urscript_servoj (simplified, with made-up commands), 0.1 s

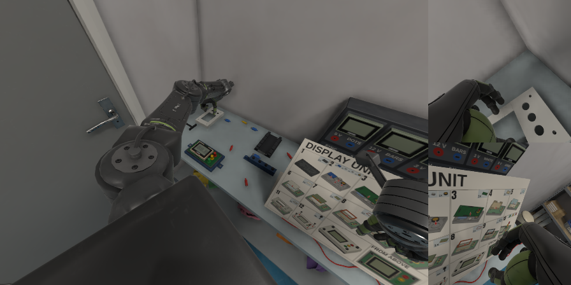R joints 109 24 -107 124 75 -100 139, 404 -101 202, 0 0 -100, 76 -65 0, 19, tips 15 30 124, 24 64 125, 6 64 125, -10 41 66, -22 39 59. L joints 78 52 -105 34 66 -72 99, 488 679 49, 0 2 -100, 26 -96 -2, 51, tips 15 -10 124, 24 -82 125, 6 -70 125, -10 -40 66, -22 -39 60. Torso joints 431. Base. Head 53 49. Camera 70 65 597, 39 53 -75, 80 -60 0
right: servoj([1.9088, 0.4105, -1.8721, 2.1674, 1.3117, -1.7498, 2.4226])
right: rq_move(205)
right: set_thumb([0.015, 0.030, 0.124])
right: set_index([0.024, 0.064, 0.125])
right: set_middle([0.006, 0.064, 0.125])
right: set_ring([-0.010, 0.041, 0.066])
right: set_little([-0.022, 0.039, 0.059])
left: servoj([1.3571, 0.9079, -1.8309, 0.5986, 1.1520, -1.2509, 1.7360])
left: rq_move(119)
left: set_thumb([0.015, -0.010, 0.124])
left: set_index([0.024, -0.082, 0.125])
left: set_middle([0.006, -0.070, 0.125])
left: set_ring([-0.010, -0.040, 0.066])
left: set_little([-0.022, -0.039, 0.060])
set_torso([0.431])
set_base([0.000, 0.000, 0.0000])
set_head([0.9311, 0.8488])

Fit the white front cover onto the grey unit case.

right: rq_move(206)
right: set_index([0.024, 0.064, 0.126])
right: set_ring([-0.010, 0.040, 0.066])
right: set_little([-0.021, 0.039, 0.059])
left: rq_move(142)
left: set_thumb([0.015, -0.015, 0.124])
left: set_index([0.024, -0.077, 0.125])
left: set_middle([0.006, -0.065, 0.125])
set_base([0.000, 0.000, -0.0002])
set_head([0.9292, 0.8483])
